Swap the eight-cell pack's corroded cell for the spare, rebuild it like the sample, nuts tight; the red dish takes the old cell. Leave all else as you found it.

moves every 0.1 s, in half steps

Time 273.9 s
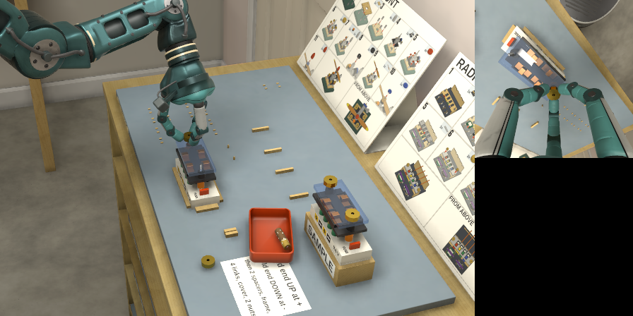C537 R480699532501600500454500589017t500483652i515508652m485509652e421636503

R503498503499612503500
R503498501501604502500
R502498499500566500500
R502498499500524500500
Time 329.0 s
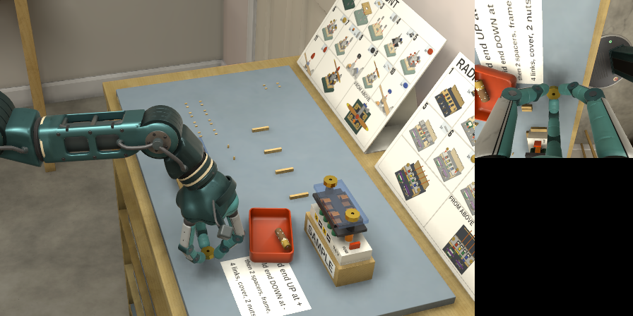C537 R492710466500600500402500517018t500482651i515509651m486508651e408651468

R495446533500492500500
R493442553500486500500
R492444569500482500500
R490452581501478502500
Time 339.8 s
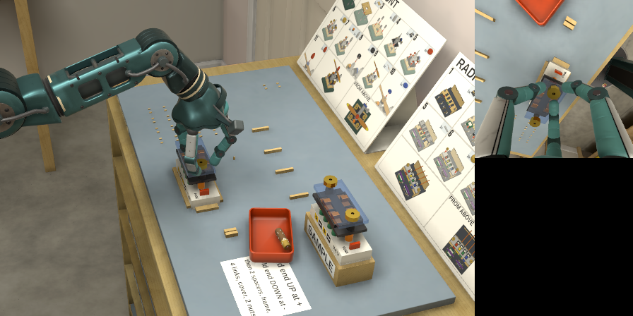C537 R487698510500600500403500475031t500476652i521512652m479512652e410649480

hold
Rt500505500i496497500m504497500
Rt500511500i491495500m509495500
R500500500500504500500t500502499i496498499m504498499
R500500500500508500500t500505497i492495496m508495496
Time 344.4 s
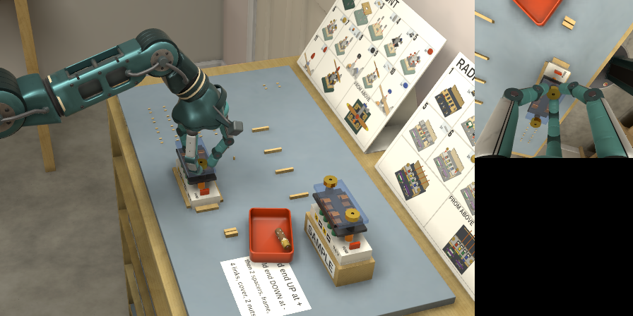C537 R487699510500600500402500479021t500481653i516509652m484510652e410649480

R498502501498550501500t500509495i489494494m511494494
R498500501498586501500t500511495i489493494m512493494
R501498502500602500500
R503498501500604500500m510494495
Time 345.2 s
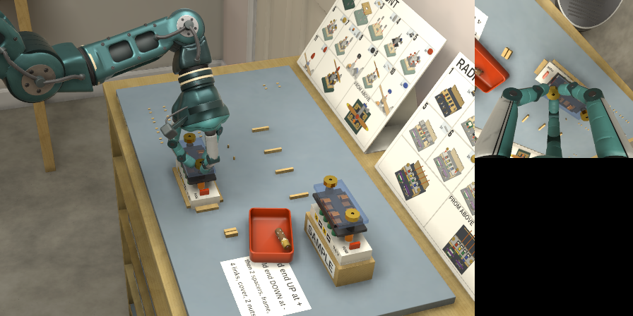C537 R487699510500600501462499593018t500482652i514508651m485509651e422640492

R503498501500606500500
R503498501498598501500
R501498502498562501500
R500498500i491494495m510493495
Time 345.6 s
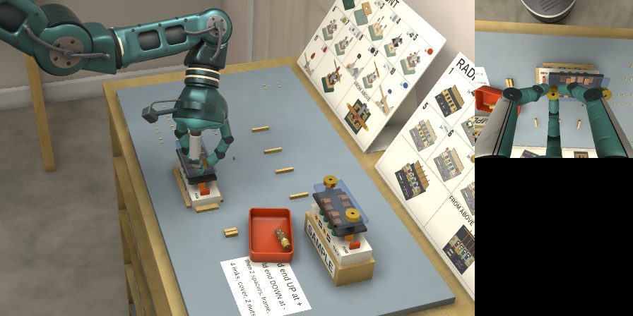C537 R487699510500600499518501598018t500482652i514508651m485509651e433631496

Ri491494495m510493495
R500498500503500501500i491494495m510493495
Ri491493495m510493494
Ri491493495m510492494
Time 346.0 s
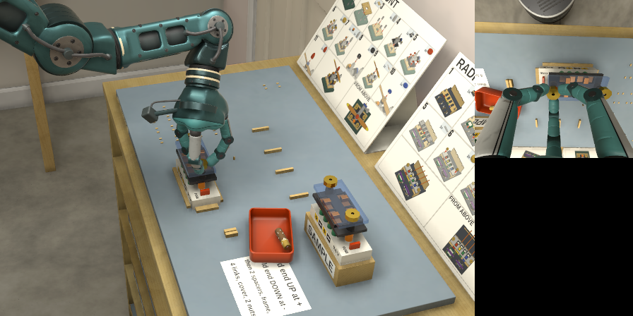C537 R487699510500600500518500598018t500482652i514508651m485509651e434631496

Rt500507497i493495496m507494496
Rt500503499i498498499m502498499
R500498500500498500500t500499500i501500500m499500500
R500498500500494500500t500499500m499501500
R498500501500482500500t500498500i501501500m498501500
R498500501500450500500t500498500i502501500m498501500
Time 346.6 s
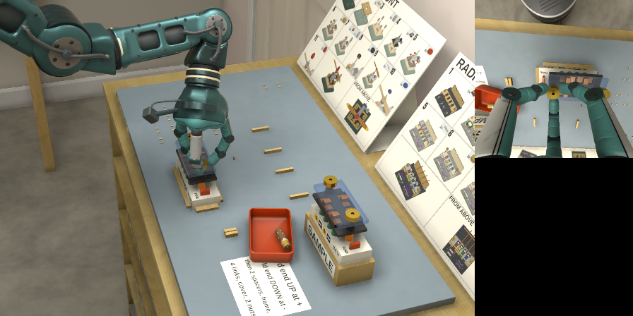C537 R487699510500600500512500599022t500480652i516509652m483510652e433631496

R499500498500416500500t500497500i503502500m497502500
R497500499500398500500m498501500
R497500499500394500500
R497502499500394500500t500499500i502501500m499501500
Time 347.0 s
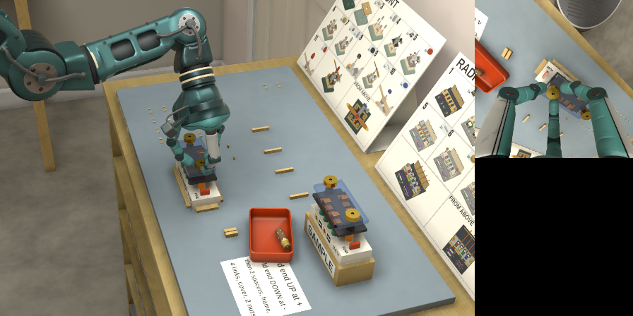C537 R487699511499600500454499589028t500477652i519511652m481511652e421641491

R499502498502396499500m498501501
R499500498502396499500t500499500i502501501
R498500496500396500500
R499500498499396498500
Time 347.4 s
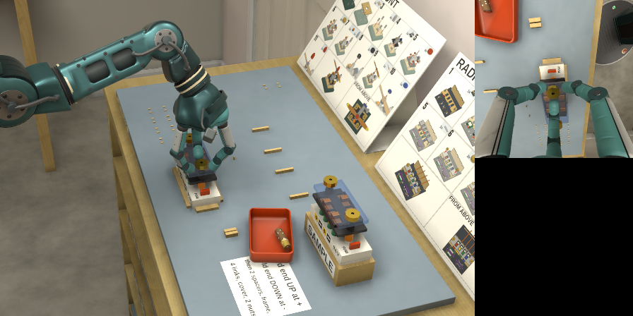C537 R487699510499600500402499522031t500476652i521512652m479512653e412648484

R499500498501402497500
R501500497501438497500
hold
hold
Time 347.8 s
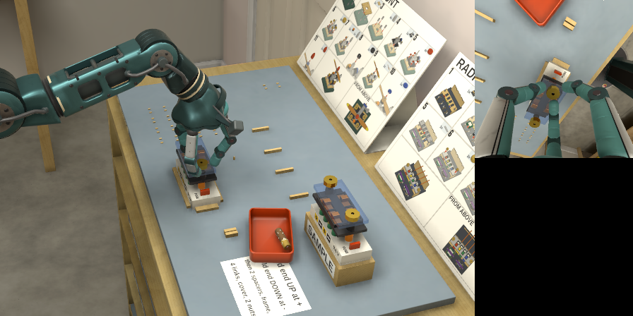C537 R487699510501600500403500475032t500476652i521512653m479512653e410649479

hold
hold
hold
R497502499
hold
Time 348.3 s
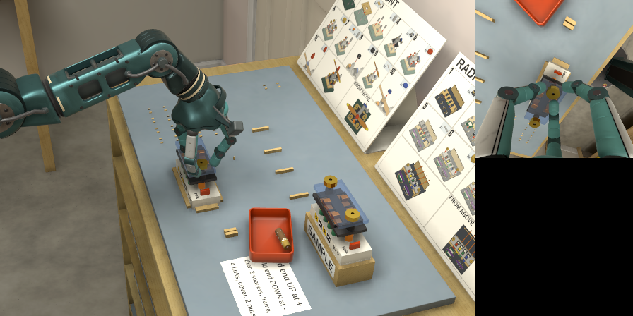C537 R487699510500600500403500475032t500476652i521512653m479512653e409649479

hold
hold
Rt500505500i495497500m505497500
R501500502500502500500t500511500i491495500
R501500502500506500500t500505500i495497500m505497500
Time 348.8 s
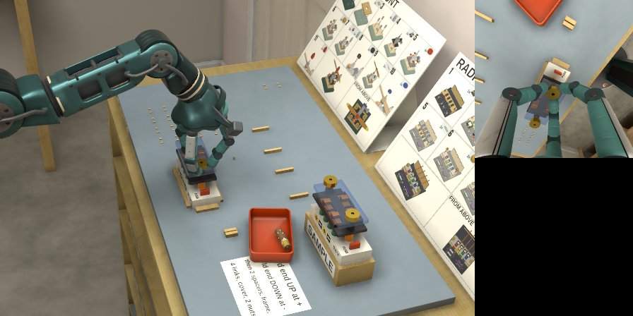C537 R487699510501600500403501477021t500481653i516509653m483510653e409649479

R498500501501516502500t500498500i495497500m505497500
R497500499499550503500t500504498i496498498m503498498
R498500501498584501500t500510496i492495495m506496496
R501500502500600500500t500515495i488493493m510494494
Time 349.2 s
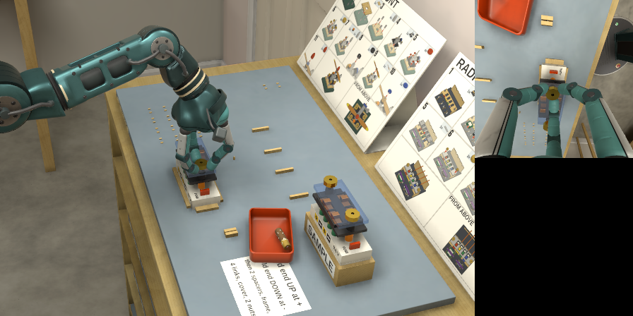C537 R487699510499600500402499520018t500481653i514508652m485509652e411648482

R501498502500606500500t500515494i487492493m513492493
R501498502500606500500t500513494i487492493
R502498504498606501500i487492493m513492493
R502498504498606501500i487492493
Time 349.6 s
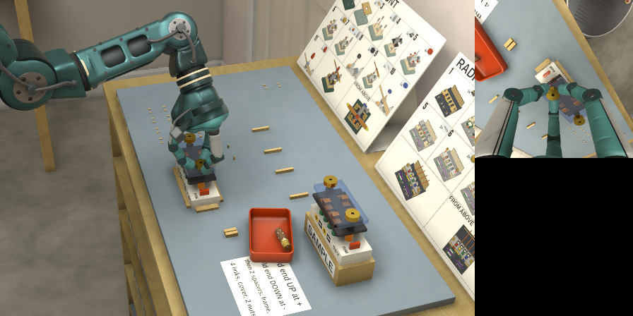C537 R487699510499600500445499584017t500482653i514508652m485509652e419643490

R503498501500606500500
R503498501500604500500
R503498501500598500500
R502496499500562500500
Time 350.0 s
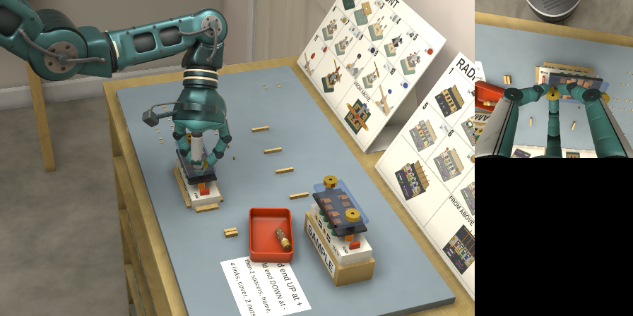C537 R487699510500600500514500599017t500482653i514508652m485509652e431633496

hold
R500498500501504502500t500511495i489493494m510493494
Rt500512494i488492493m512492493
Rt500509496i492494495m508494495
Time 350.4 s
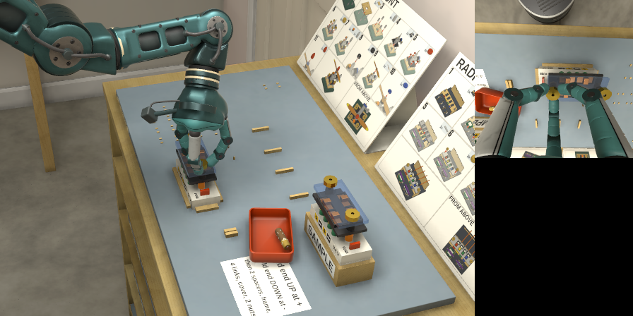C537 R487699510500600500519500598018t500482653i514508652m485509652e433631496

Ri492494495m508493495
Ri492494495m508493495
R500496500t500510496i491494496m508493496
R503496501i491494496m508493496
Ri491493496m508493496
Ri491493495m508493495
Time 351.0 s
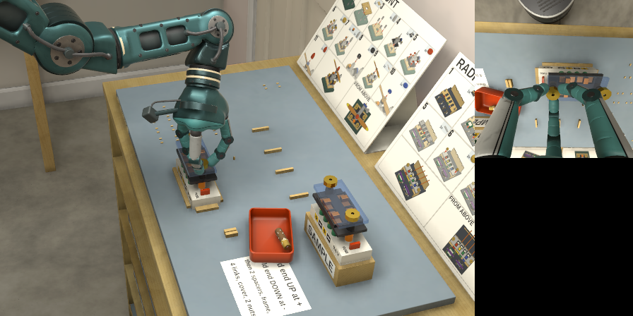C537 R487699511500600500518500598018t500482653i514508653m485509652e434630496

Ri491493495m508493495
Ri492493495m508493495
Rt500505498i496497498m504496498
R500498500500498500500t500501500i500500501m500500501
R499498498500496500500t500499500i501500500m499501500
R497498499500492500500t500499500i501501500m499501500
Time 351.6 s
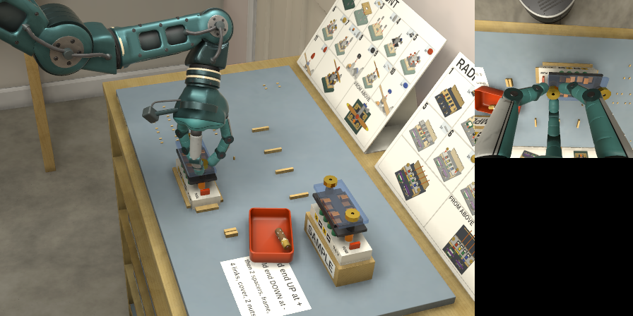C537 R487699510499600500516500599021t500480654i516509654m484509653e433631496

R498500501500468500500t500498499i501501499m498501499
R501500502500430500500t500497499i502501499m497501499
R500500500500404500500t500495499i505503499m496502500
R497500499499396498500
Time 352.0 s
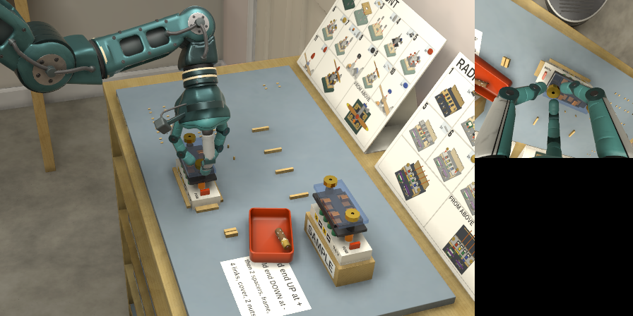C537 R487698511499600500463499593029t500476652i519511652m481511652e426637494

R497500497499396498500t500498500
R497500499500396500500
R499502498500396500500t500501500
R499502498500396500500
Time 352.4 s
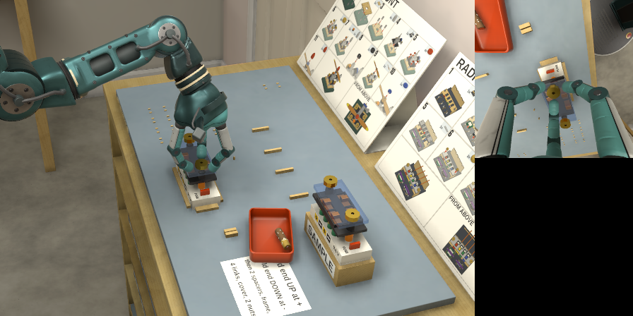C537 R487699510499600500408500540032t500475652i521512652m480512652e415646487

R499500498500394500500
R499500498502396499500
R501500497502418499500
R502500499499460498500
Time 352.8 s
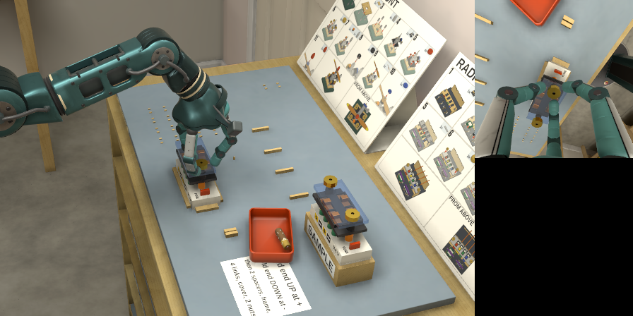C537 R487698510500600500403500476032t500476652i521512652m480512653e410649480

R500500500
hold
hold
hold
hold
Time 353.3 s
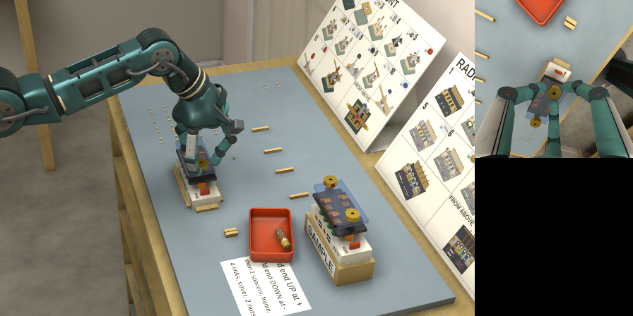C537 R487698510500600499403500475032t500476652i521512652m480512653e410649480

R497502499
R497502499
hold
R500500500
hold
Rt500503500i498499500m502499500
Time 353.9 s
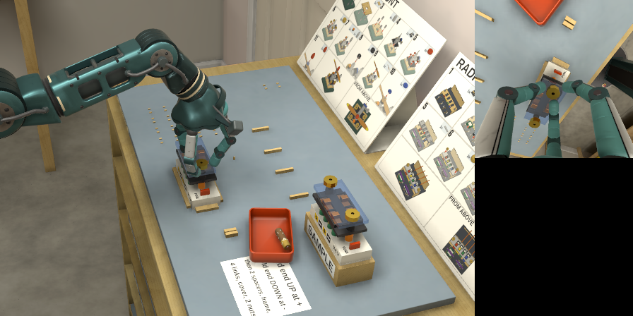C537 R487699510500600499403500475032t500476652i521512652m480512653e410649480

Rt500508500i493496500m507496500
R500500500501502502500t500510500i490495500m504497500
R500500500501506502500t500505500i496497500m505497500
R500500500500516500500t500499500i498499500m502499500
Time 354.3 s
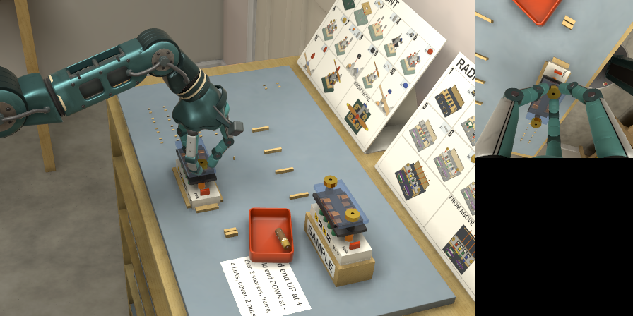C537 R487699510500600500402500479020t500481654i516509653m484509653e410649480

R497502499500550500500t500505497i495497497m506496497
R497502499500584500500t500510495i489494494m511494494
R500500500498600501500t500514494i486492492m514492492
R500500500498606501500
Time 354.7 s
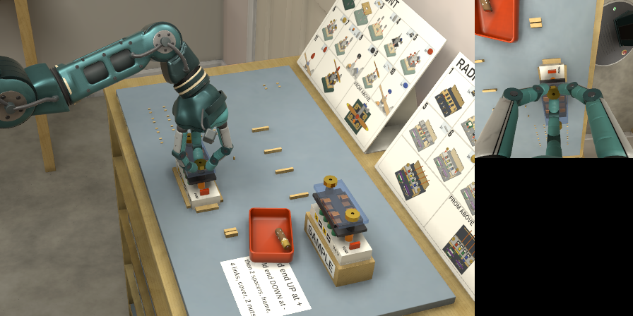C537 R487699510499600500408499539018t500482652i515508652m486508652e412647484

R502500499500606500500
R500500500499606498500
R500498500500606500500
R500498500500604500500
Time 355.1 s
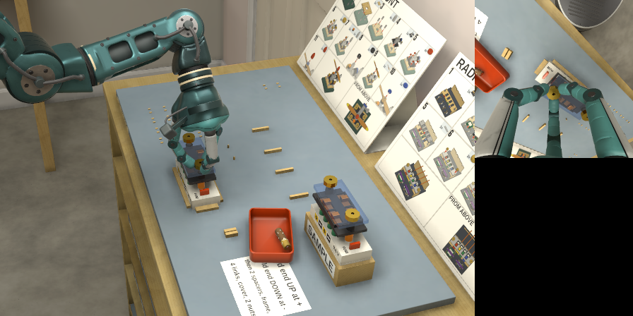C537 R487699510500600501463499593017t500482653i515508652m486508652e422641492

R500500500498604501500
R500500500499598503500
R500498500501562502500
R500498500500522500500
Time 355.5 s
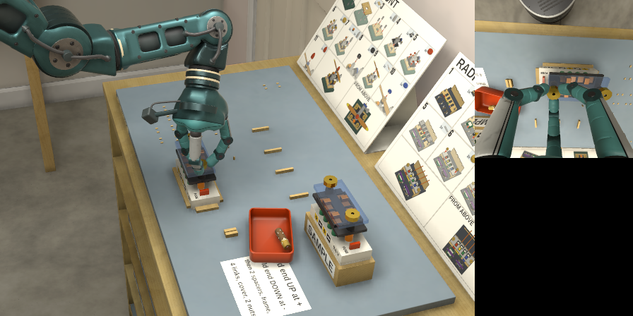C537 R487699510500600500518500598017t500483653i515508652m486508652e433631496

hold
hold
hold
hold
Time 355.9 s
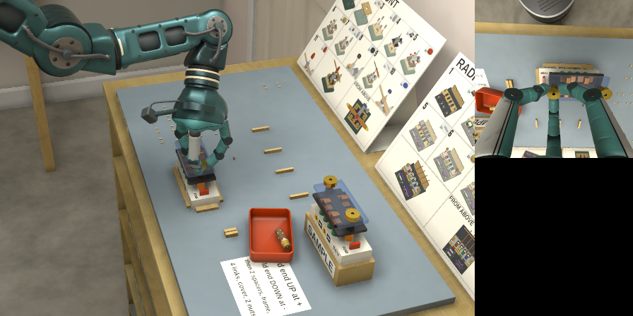C537 R487699510500600500518500598017t500482653i515508652m486508652e433631496

hold
R501498502
hold
hold
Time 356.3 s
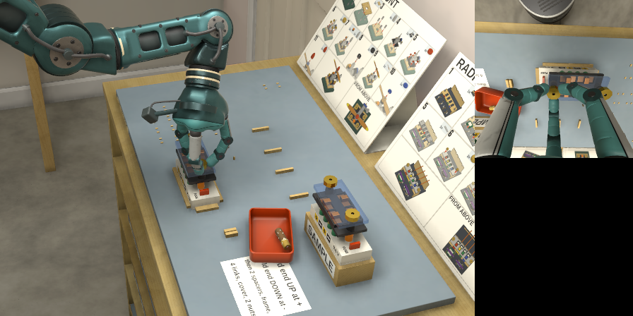C537 R487699510500600500518500598017t500482653i515508652m486508652e433631496

Rt500506498i493496497m506496497
R500498500500498500500t500499500i499500500m501500500
R500498500500494500500i501500500m499500500
R500498500500484500500t500499500i501501500m499501500
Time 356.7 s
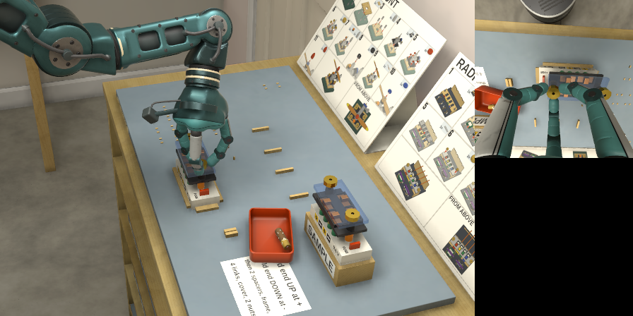C537 R487699510500600500515500599021t500480653i516509653m484509653e433631496

R500500500500450500500t500499499i502501499m498501499
R500500500500414500500t500498499i502501499m498501499
R497500499500398500500t500495499i505503499m495503500
R497500499500396500500t500496500
